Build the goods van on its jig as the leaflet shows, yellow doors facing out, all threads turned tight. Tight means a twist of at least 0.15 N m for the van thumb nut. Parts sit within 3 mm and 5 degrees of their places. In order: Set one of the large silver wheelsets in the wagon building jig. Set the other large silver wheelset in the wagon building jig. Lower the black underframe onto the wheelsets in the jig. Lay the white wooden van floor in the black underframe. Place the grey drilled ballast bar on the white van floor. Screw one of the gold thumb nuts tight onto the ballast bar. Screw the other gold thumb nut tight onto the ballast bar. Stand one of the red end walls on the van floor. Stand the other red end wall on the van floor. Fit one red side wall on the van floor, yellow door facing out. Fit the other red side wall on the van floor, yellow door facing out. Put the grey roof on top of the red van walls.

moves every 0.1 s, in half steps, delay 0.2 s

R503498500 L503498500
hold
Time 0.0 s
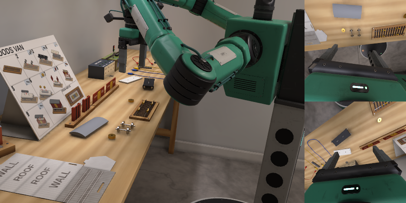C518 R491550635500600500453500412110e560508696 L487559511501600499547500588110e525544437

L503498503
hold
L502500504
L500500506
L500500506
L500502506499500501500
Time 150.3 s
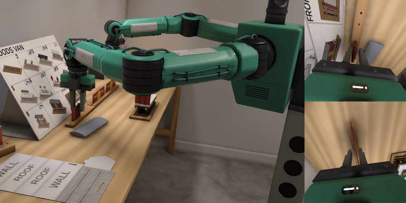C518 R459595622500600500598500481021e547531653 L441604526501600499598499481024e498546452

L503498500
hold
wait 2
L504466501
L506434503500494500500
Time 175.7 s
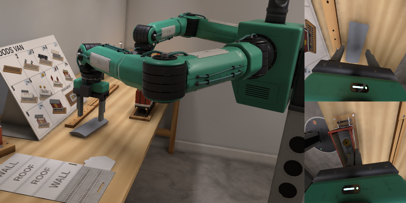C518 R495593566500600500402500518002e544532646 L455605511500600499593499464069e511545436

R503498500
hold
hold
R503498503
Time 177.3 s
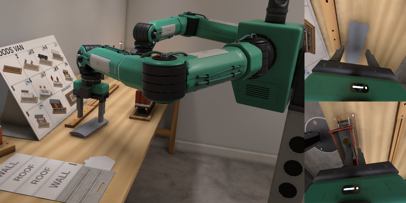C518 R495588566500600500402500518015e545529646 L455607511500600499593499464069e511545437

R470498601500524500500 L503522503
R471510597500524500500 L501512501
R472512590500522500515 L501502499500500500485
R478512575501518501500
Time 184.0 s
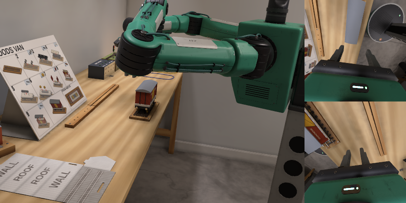C518 R482589605500600500412500547030e553531666 L503566549500600500598500482072e494535459

hold
hold
hold
hold
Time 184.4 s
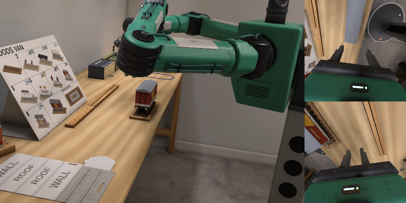C518 R482589605500600500412500547030e553531666 L503567548500600500598500482072e494535459

hold
hold
hold
hold
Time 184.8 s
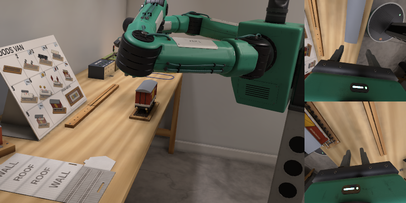C518 R482589605500600500412500547030e553531666 L503567548500600500598500482072e494535459

done
